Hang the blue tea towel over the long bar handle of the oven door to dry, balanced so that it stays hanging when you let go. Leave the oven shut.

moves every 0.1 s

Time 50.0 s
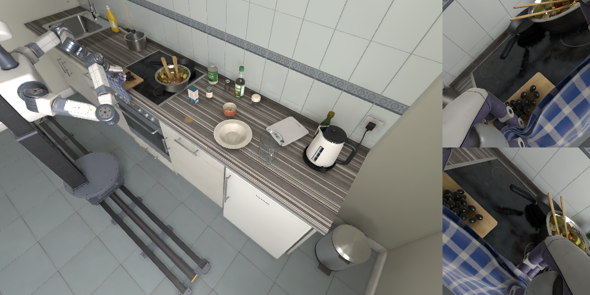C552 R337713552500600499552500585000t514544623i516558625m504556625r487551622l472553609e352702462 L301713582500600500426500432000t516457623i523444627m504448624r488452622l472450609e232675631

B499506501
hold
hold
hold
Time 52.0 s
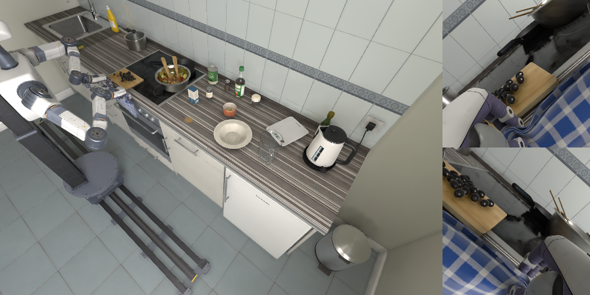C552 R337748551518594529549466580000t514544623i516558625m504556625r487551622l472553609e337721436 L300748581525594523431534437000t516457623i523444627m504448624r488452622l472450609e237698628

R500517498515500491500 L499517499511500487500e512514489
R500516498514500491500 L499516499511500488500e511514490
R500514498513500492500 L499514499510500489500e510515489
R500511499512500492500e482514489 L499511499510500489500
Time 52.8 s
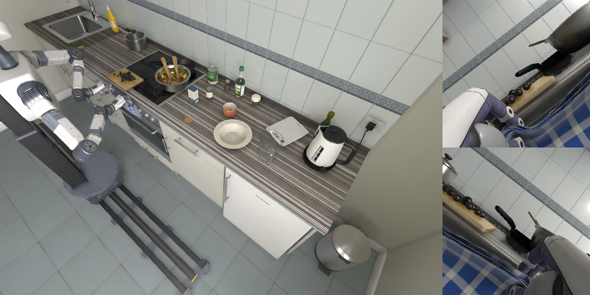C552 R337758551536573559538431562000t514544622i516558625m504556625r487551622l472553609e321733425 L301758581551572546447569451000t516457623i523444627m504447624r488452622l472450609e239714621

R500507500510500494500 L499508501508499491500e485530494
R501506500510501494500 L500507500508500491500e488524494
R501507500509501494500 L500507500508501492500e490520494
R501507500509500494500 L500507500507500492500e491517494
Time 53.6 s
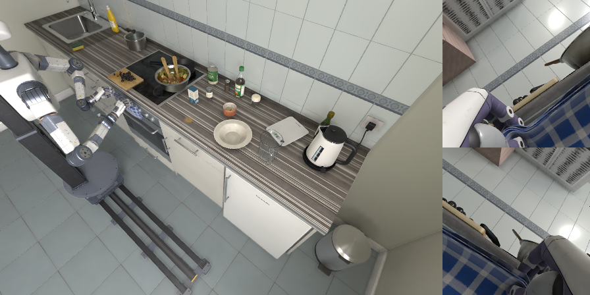C552 R338763552546547575525412540000t514544622i516558625m504556625r487551622l472553609e309744425 L301763582565547560465588469000t516457623i523444627m504447624r488452622l472450609e231730615

R501510501508500495500e495509508 L501510501506500493500e494513492
R501512502508500495500 L501513502506500493500e491516491
R501516502508500495500 L502516502506500493500e488519489
R502520503508500495500 L502520503506500493500e486521488
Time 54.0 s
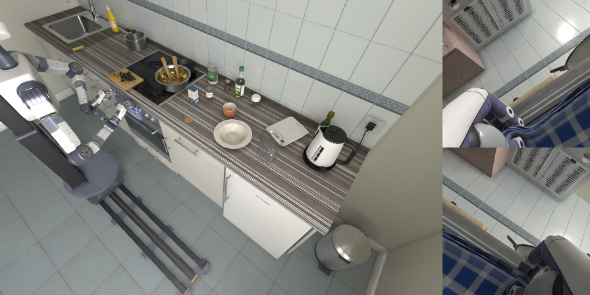C552 R338767553549535580518406530000t514544622i516559625m504556625r487551622l472553609e307747429 L302767583569535564474594476000t516456623i523444627m504447624r488452622l472450609e228737612

R502525503506500496500 L502524503505501495500e486522486
R501526502 L501527502e485522485
R500527501 L500527501e484520485
R500527500499500501500 L499528500499500501500e484520484
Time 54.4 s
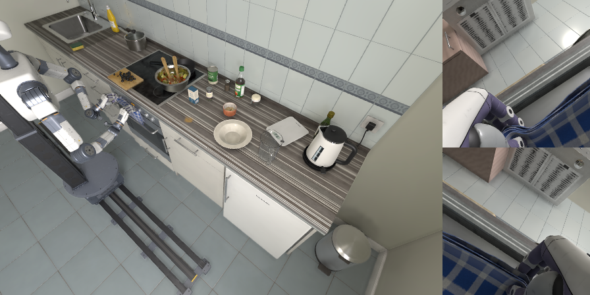C552 R339777554550529582515404525000t514544622i516559625m504556625r487551622l472553609e307750435 L302777584571529565478596481000t516456623i523444627m504447624r488452622l472450609e222745606

R500530500498500501500 L499529499e485519483
R500532499497500501500 L500532499498500502500e484520480
R499534499497500501500 L500533499498500502500e482521477
R496533495498500502500 L496533496498500502500e483520476
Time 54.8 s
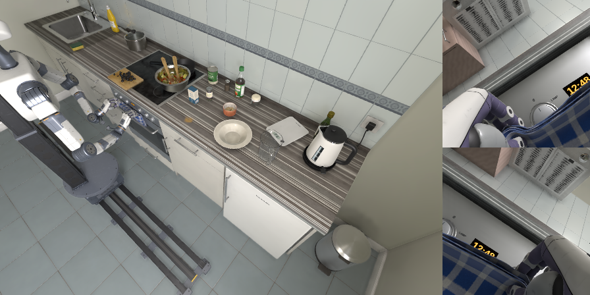C552 R338790554549532581516405528000t514544622i516559625m504556625r487551622l472553609e305753439 L302789583570532564476595478000t516456623i523444627m504447624r488452622l472450609e216753598

R493531491498500502500 L491532491
R486526483 L486526483499500501500
R483520478 L483520478e490512479
R482521478 L482520478e484514474
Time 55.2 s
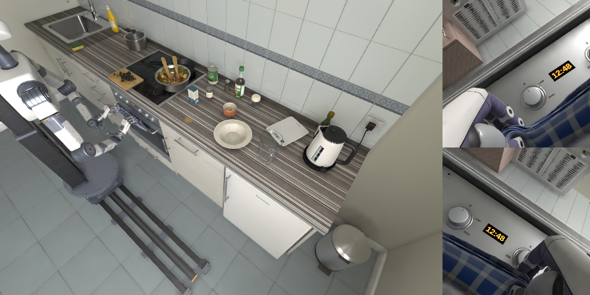C552 R335799549549534580518406529000t514544622i516559625m504556625r487551622l472553609e302755439 L299799579569534564475594477000t516456623i523444627m504447624r488452622l472450609e212759589

R485525482 L484525482e483515469
R490531488 L489531488e491513468
R493534493 L494534492
R496532495 L497532496
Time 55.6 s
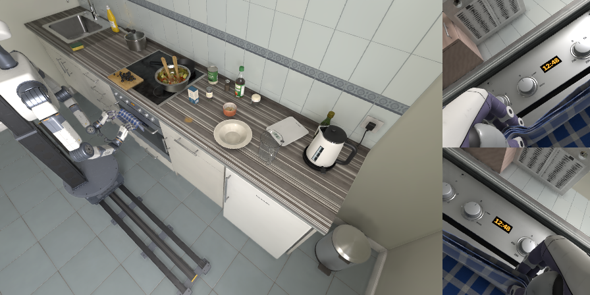C552 R329812542549534580518406529000t514544622i516559625m504556625r487551622l472553609e298758443 L293811572569534564475594477000t516456623i523444627m504447624r488452622l472450609e208764577

R497527497 L497527497
R499516498 L498517498
hold
R500501499
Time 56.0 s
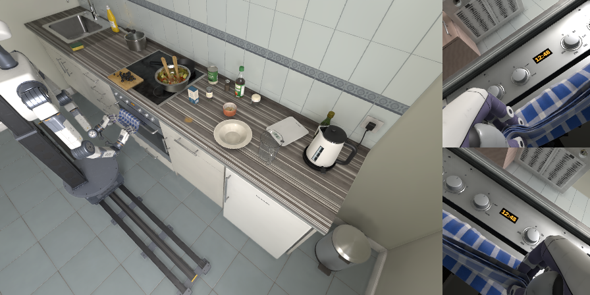C552 R329819542549534580518406529000t514544622i516559625m504556625r487551622l472553609e296760448 L292819571569534564475594477000t516456623i523444627m504447624r488452622l472450609e211765570

hold
hold
hold
hold
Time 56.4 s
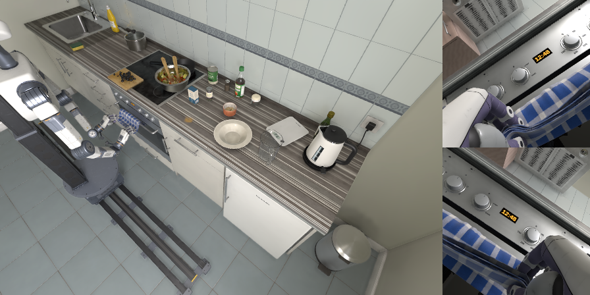C552 R328819541549534580518406529000t514544622i516559625m504556625r487551622l472553609e296760448 L292819571569534564475594477000t516456623i523444627m504447624r488452622l472450609e211765570

hold
hold
hold
hold
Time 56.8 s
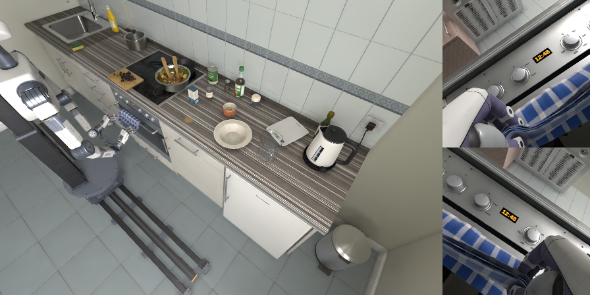C552 R328819541549534580518406529000t514544622i516559625m504556625r487551622l472553609e296760448 L292819571569534564475594477000t516456623i523444627m504447624r488452622l472450609e211765570

Rt505526486i503480492m501491496r500501500 Lt503472485i496522490m501507497r500499500l500499500
Rt503513494i503487495m501496497r500504500l500504500 Lt501486494i497512495m501502499r500495500l499495500
Rt502496501i503496499m500502500r500507500l500506500 Lt499503500i498500498m500496500r500489501l500491500
Rt501490502i503501500m500503500r500508500l501506500 Lt499509502i498497499m500494501r500490500l500492500
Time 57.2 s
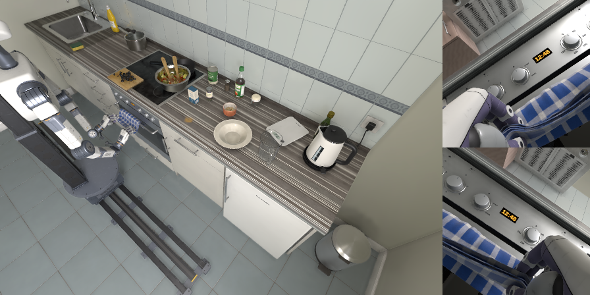C552 R328819541549534580518406529000t515543623i518558625m504556625r487555622l472557609e296760448 L292819571569534564475594477000t515457623i522443626m504445624r488447622l472445609e211765570

Rt500489502i503502500m500504501l500505500 Lt499511502i499497499m500494501l500493500
Rt500492501m500502500 Lt500509501r500497499l500496500
Rt500498500i501501500 Lt500503500i499499500m500499500
Rl500501500 Lt500499500
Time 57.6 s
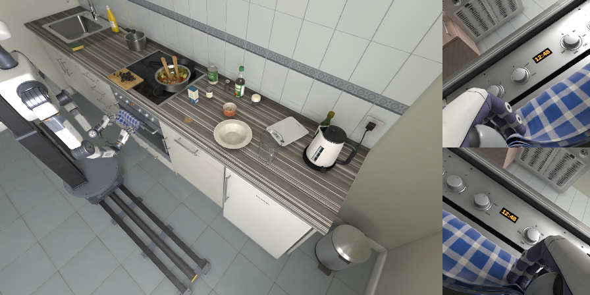C552 R328819541549534580518406529012t515533624i521560625m504560625r487560622l472561609e296760448 L292819571569534564475594477012t515467625i521440625m504440625r488440621l472438609e211765570

Rt500497500i500504500m500504500r500504500l500505500 Lt500503500i500496500m500497500r500496500l500496500
Lt500503500
Rl500503500
Li500499500
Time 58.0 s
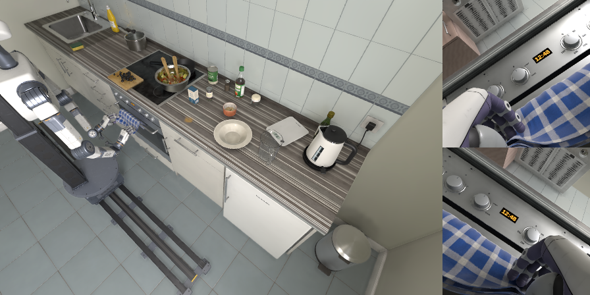C552 R328819541549534580518406529018t515530624i521564625m504563625r487564622l472566609e296760448 L292819571569534564475594477018t515470625i521436625m504437625r488436621l472434609e211765570

R500501500t500496500i500504500m500505500r500504500l500504500 L499501499t500505500i500496500m500495500r500495500l500495500
R498503498 L498503498
R496505495t500493500i500507500m500507500r500507500l500507500 L496505495t500508500i500493500m500493500r500493500l500493500
R493508491 L493508491t500505500m500495500r500495500
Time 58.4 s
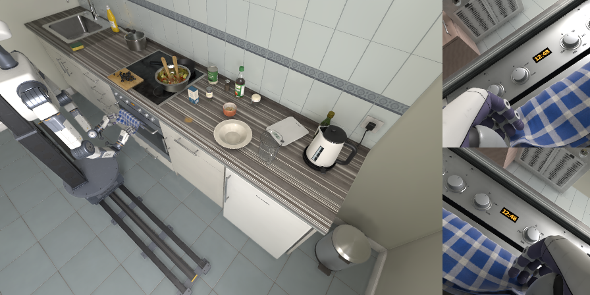C552 R328820541549534580518406529028t515525624i521568625m504569625r487569622l472571609e296761448 L292820571569534564475594477029t515475625i521432625m504431625r488431621l472429609e211765569

R489509487t500491500i500509500m500508500r500509500l500509500 L489509486t500508500i500491500m500492500r500492500l500491500
R485509483 L485509482
R482506479t500490500i500509500m500509500r500509500l500509500 L482506479t500509500i500491500m500491500r500491500l501491500
R481504476m500507500 L480504476t500507500m500493500r500493500
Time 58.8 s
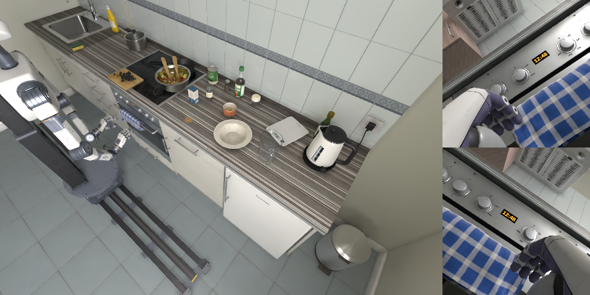C552 R323823534549534580518406529047t515516624i521578625m504578625r487579622l472581609e293761446 L286823564569534564475594477047t515484625i521422626m504422626r487422621l472419609e209766563

R481501477t500491500i500508500m500509500r500508500l500508500 L481501477t500509500i500492500m500492500r500492500l500493500
R483500481t500493500i500507500m500507500r500507500l500506499 L484500480t500507500i500493500m500493500r500493500l500494500
R489500487 L489500487
R495500493 L495500494
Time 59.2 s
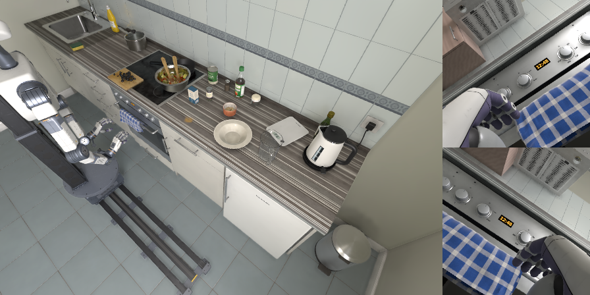C552 R316823526549534580518406529065t515507624i521587625m504587625r487588622l472587610e291760441 L280823556569534564475594477065t514493625i521413626m504413626r487412622l472411609e206767559

hold
R500500500 L500500500
hold
hold
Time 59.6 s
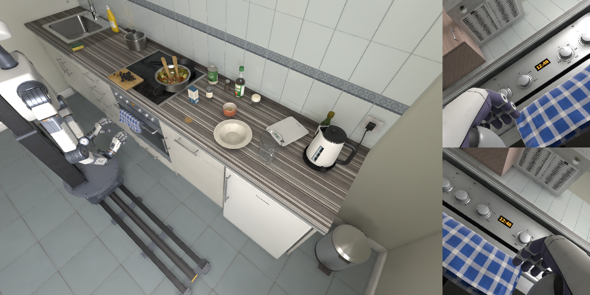C552 R316823526549534580518406529066t515506624i521587625m504588625r487588622l473586610e291760441 L280823556569534564475594477066t514493625i521413626m504412625r487412621l473412609e206767558

hold
hold
hold
hold
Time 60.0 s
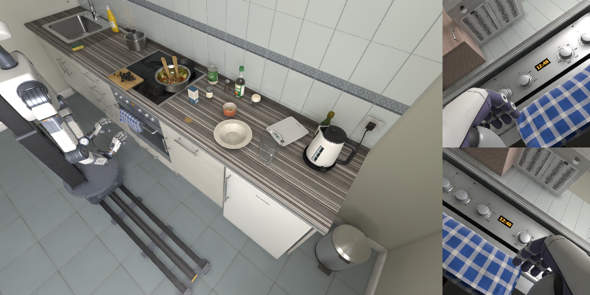C552 R316823526549534580518406529066t515506624i521587625m504588625r487588622l473586610e291760441 L280823556569534564475594477066t514493625i521413626m504412625r487412621l473412609e206767558

hold
hold
hold
hold
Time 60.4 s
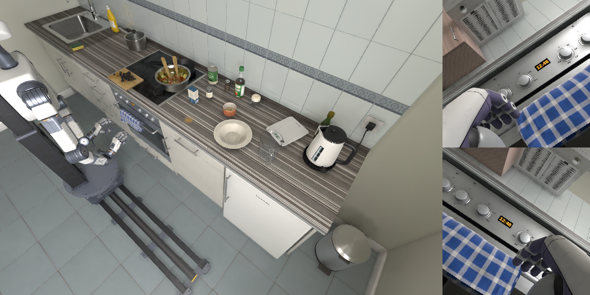C552 R316823526549534580518406529066t515506624i521587625m504588625r487588622l473586610e291760441 L280823556569534564475594477066t514493625i521413626m504412625r487412621l473412609e206767558

hold
hold
hold
hold
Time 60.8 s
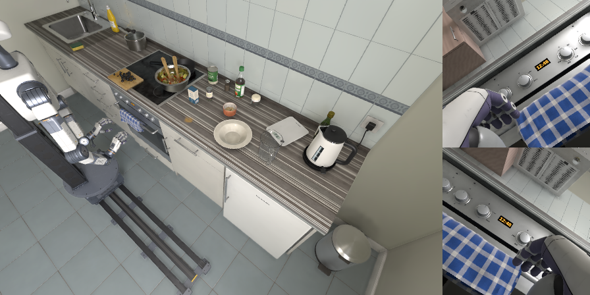C552 R316823526549534580518406529066t515506624i521587625m504588625r487588622l473586610e291760441 L280823556569534564475594477066t514493625i521413626m504412625r487412621l473412609e206767558

hold
hold
hold
hold
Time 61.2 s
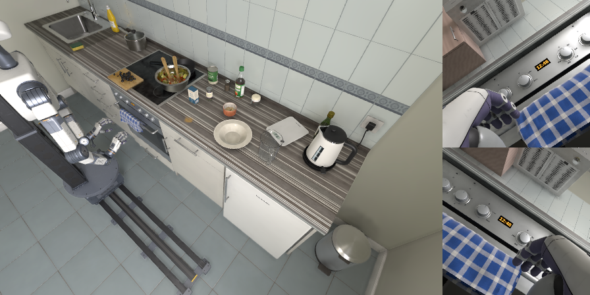C552 R316823526549534580518406529066t515506624i521587625m504588625r487588622l473586610e291760441 L280823556569534564475594477066t514493625i521413626m504412625r487412621l473412609e206767558

hold
hold
hold
hold
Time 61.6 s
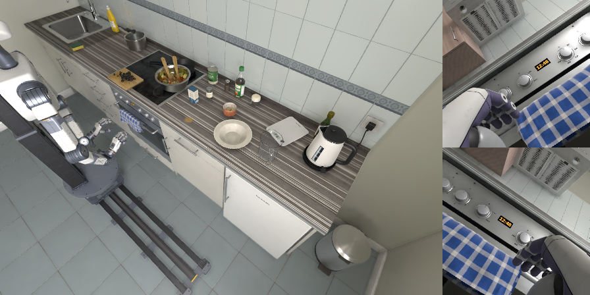C552 R316823526549534580518406529066t515506624i521587625m504588625r487588622l473586610e291760441 L280823556569534564475594477066t514493625i521413626m504412625r487412621l473412609e206767558

hold
hold
hold
hold
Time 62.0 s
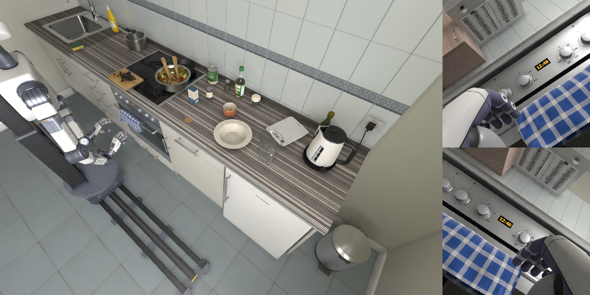C552 R316823526549534580518406529066t515506624i521587625m504588625r487588622l473586610e291760441 L280823556569534564475594477066t514493625i521413626m504412625r487412621l473412609e206767558

done
